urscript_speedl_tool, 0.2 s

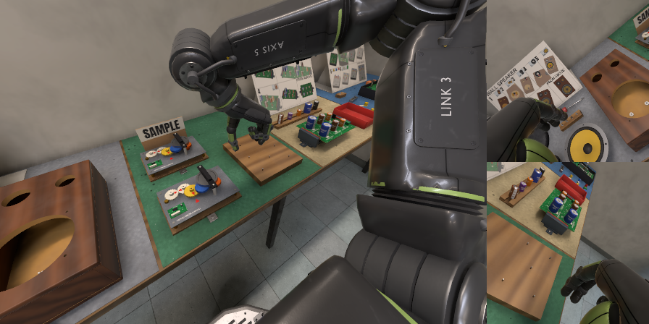R 11 260 361, 0 100 1, 87 0 49, 52, tips 15 13 124, 24 80 126, 6 80 125, -10 40 66, -22 39 60. L -415 79 -79, 0 100 0, 55 0 -84, 96, tips 15 12 123, 21 -106 124, 4 -106 125, -13 -107 122, -28 -104 102. Base. Head -33 42. Camera 433, 0 67 74, 100 0 0

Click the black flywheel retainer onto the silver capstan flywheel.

speedl(in_tool([-0.016, 0.046, 0.020, 0.02, -0.02, 0.00]), a=5) # right
rq_move(119) # right
set_thumb([0.000, 0.000, 0.000]) # right
set_index([0.000, 0.000, 0.000]) # right
set_middle([0.000, 0.000, 0.000]) # right
set_ring([0.000, 0.000, 0.000]) # right
set_little([0.000, 0.000, 0.000]) # right
speedl(in_tool([0.003, 0.000, -0.001, 0.00, 0.00, 0.00]), a=5) # left
rq_move(0) # left
set_thumb([0.000, 0.000, 0.000]) # left
set_index([0.000, 0.000, 0.000]) # left
set_middle([0.000, 0.000, 0.000]) # left
set_ring([0.000, 0.000, 0.000]) # left
set_little([0.000, 0.000, 0.000]) # left
set_base([0.000, 0.000, 0.00])
set_head([0.00, 0.00])
